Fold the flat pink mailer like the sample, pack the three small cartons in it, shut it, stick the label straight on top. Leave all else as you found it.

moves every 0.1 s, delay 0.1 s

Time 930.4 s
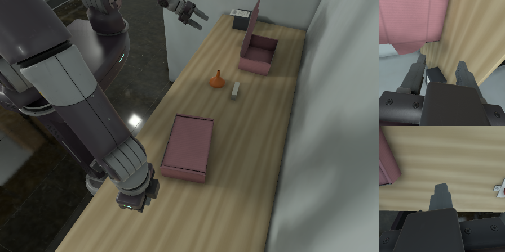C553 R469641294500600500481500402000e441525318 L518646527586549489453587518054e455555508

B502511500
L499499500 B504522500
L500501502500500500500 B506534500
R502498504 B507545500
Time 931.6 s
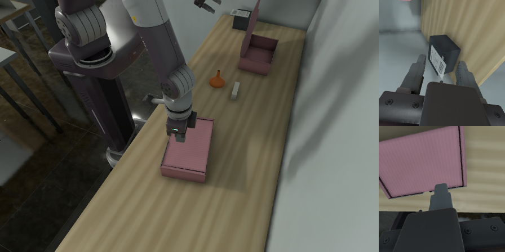C553 R493640347500600500481500402000e466525374 L541646580586549489453586518054e480554563

B506539500
B505529500
B503517500
hold
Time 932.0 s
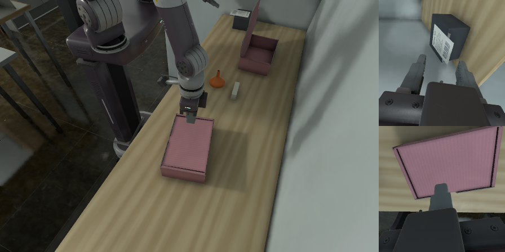C553 R499640361500600500481500402000e471525385 L548646595586549489453587518054e485554575

hold
hold
hold
hold
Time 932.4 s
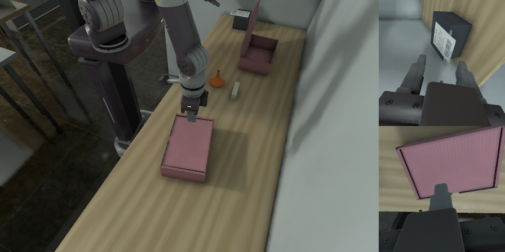C553 R499641361500600500481500402000e471525386 L548645594586549489453587518054e485554575

hold
hold
hold
L513507501
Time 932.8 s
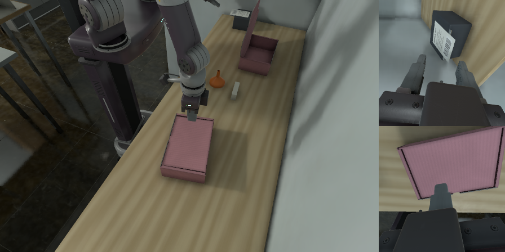C553 R500640362500600500481500402000e471525386 L548646595586549489453587518054e485555575

L527517505500499500500
L533522507500498500500
L532522506
L526517500
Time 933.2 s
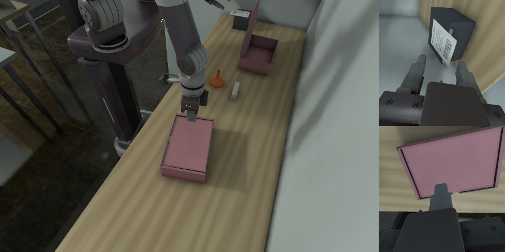C553 R500640361500600500481500402000e471525386 L559653597586549490453586517054e493565575

L520512495
L512508495
L507506496501499499480
hold
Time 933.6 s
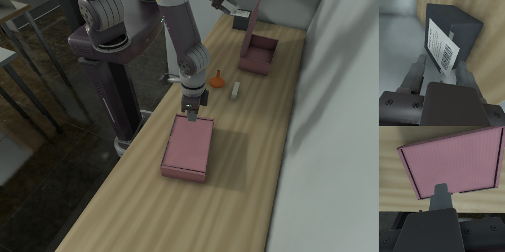C553 R500641361500600500481500402000e471525386 L567659596587549490453586517054e497571573

L500498499500499500469
hold
L499497499500500500485
L499497500
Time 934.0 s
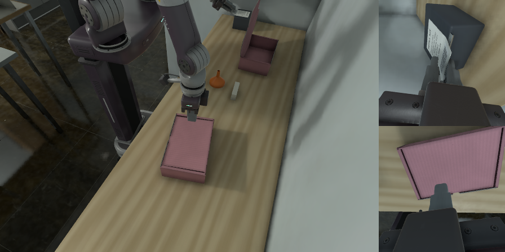C553 R500641361500600500481500402000e471525386 L568659596587549491453587517002e498570573

L499496500
L499496500
L499496500
hold
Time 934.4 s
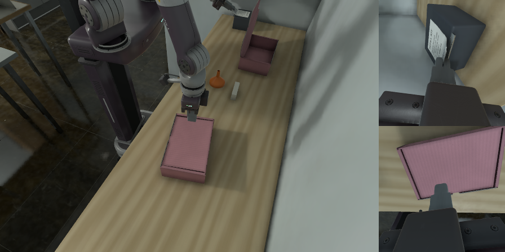C553 R500641361500600500481500402000e471525386 L568658596587549491453587517000e498570573

L499497500
L499493500
L497488500
L492476501
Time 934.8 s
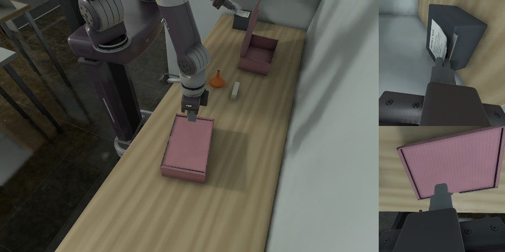C553 R500641361500600500481500402000e471524386 L568656596587549491453587517000e497567573

L488465502
L484461497500502500500
L483463492
L488476492499502499500
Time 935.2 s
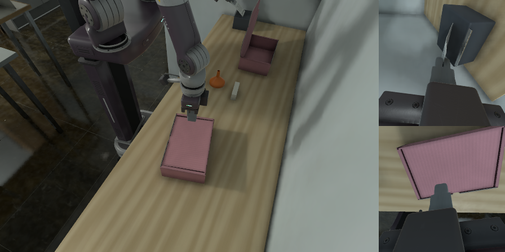C553 R500641361500600500481500402000e471525386 L562643596587549490453586518000e492553571

hold
hold
hold
R496502483 L490497479499504500500
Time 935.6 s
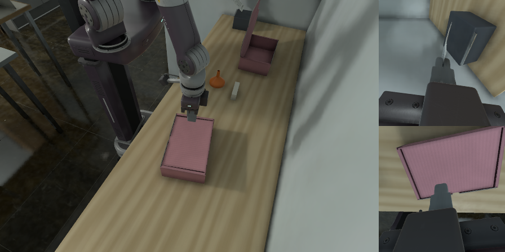C553 R500641361500600500481500402000e471525386 L561639595587548489454587517000e492551571

R492505466 L480496457499508499500
R490507458 L476497446498510499500
R491506458 L477501445498511499500
R492506459 L478504445498511499500
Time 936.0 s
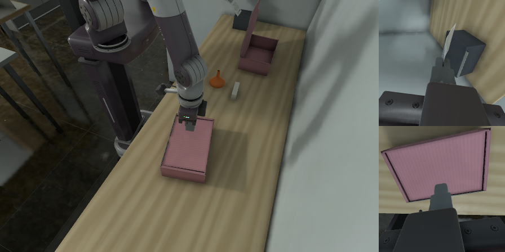C553 R497643348500600501481501402000e470530377 L553638577585548479456588521000e490546567

R492505463 L478505446497511498500
R494503476 L477505445497511498500
L477504445497511499500
L477504445497511499500
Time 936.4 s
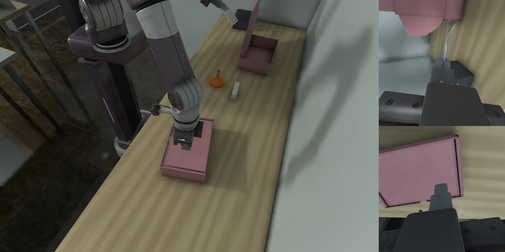C553 R495645336500600501481501402000e468534371 L545640554582545465462589524000e490546564

L477504446498511499500
L477504446498511499500
L478503445497511499500
L479503445497511498500
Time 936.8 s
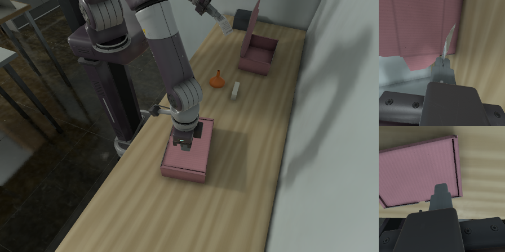C553 R495645336500600500481500402000e468533371 L536642531576543451467590527000e492549560

L480502445497511498500
L482502444498511499500e519512482
L484501443498511499500e524512476
L485500443497510499500e527513468
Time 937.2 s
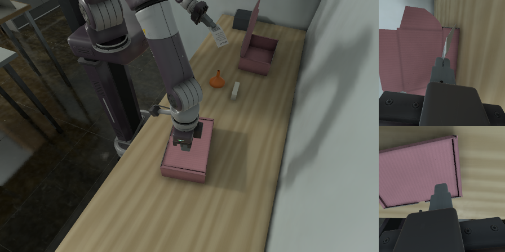C553 R495645336500600500481500402000e469533371 L528643507569539439473592528000e500554552

L487500443497510499500e529513461
L487500443498511498500
L487499443498511498500
R499499500 L488499447497509499500
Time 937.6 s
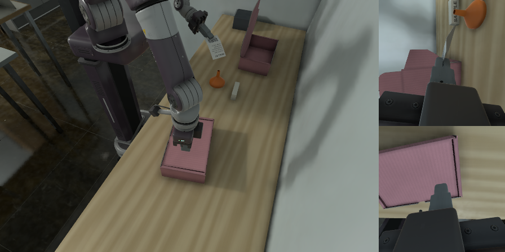C553 R495645336500600500481500402000e468533371 L523643483559536428479593529000e512559532

L491499464498506499500
L496499485499503499500
hold
L499499502
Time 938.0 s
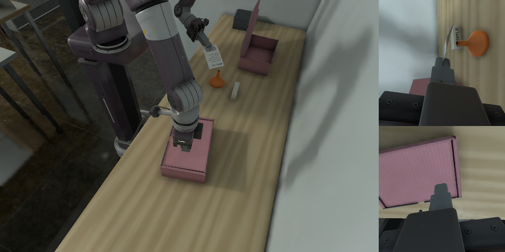C553 R495645335500600500481500402000e468533371 L521643470554534423482594529000e515560520

hold
L500499497500501500500
L504498479499506499500
L509496459497511499500
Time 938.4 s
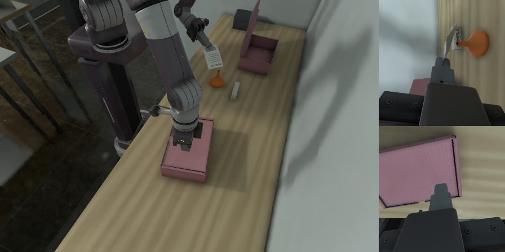C553 R495645336500600500481500402000e468533371 L521643469553534422482594529000e516559516

L510495449497513499500
L507495448497513498500
L503495449497512498500
L499496449497512498500
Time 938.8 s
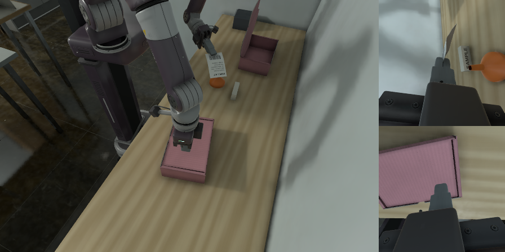C553 R495645335500600500481500402000e468533371 L526642448538529412490596528000e516557494

L493498449497510499500
L488500450498509499500
L485500450498508499500
L484501451498507499500
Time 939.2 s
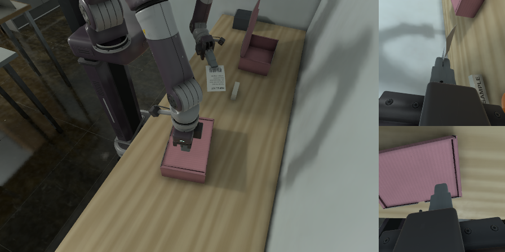C553 R495645336500600500481500402000e468533371 L523642426525526407496597525000e510559477

L484501451498507499500
L483501452499508499500
L483500453499507499500
L483500453498506499500
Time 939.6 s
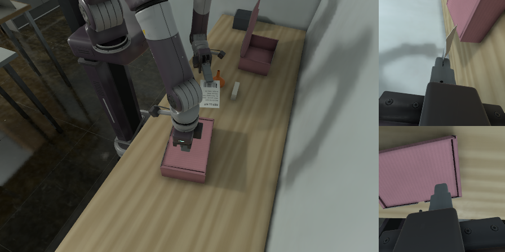C553 R495645335500600500481500402000e468533371 L517643404515523404500597523000e502561463

L483502456499506500500
L483502458499505500500
L484502461499504499500
L483503463499503499500
